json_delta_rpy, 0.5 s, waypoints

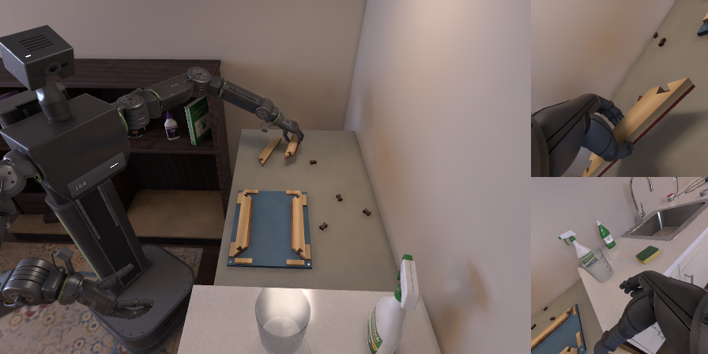R 544 -182 234, 16 88 -44, 92 -29 -25, 81, tips 13 -10 103, 18 89 104, 3 90 105, -11 90 102, -24 88 86. L 435 711 61, 14 23 -96, -93 -29 -20, 32, tips 12 -18 104, 20 -62 105, 6 -62 105, -8 -35 48, -18 -35 43. Base. Camera 988 -322 881, -42 62 -66, 83 56 -1

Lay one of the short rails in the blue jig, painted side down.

{"right": {"position": {"x": 0.1, "y": -0.1, "z": 0.0}, "rotation": {"roll": 0.1, "pitch": 0.1, "yaw": 0.0}}, "left": {"position": {"x": 24.3, "y": -95.1, "z": 16.7}, "rotation": {"roll": -0.1, "pitch": -0.2, "yaw": -23.4}, "grip": 0.21, "thumb": {"thumb_x": 1.8, "thumb_y": -17.2, "thumb_z": -4.6}, "index": {"index_x": -1.0, "index_y": 9.6, "index_z": -2.0}, "middle": {"middle_x": -0.4, "middle_y": 9.4, "middle_z": -2.9}, "ring": {"ring_x": -0.6, "ring_y": -0.5, "ring_z": -0.5}, "little": {"little_x": 0.2, "little_y": -0.5, "little_z": 0.1}}, "base": {"forward": 0.1, "left": 0.0, "turn_left": 0.0}}
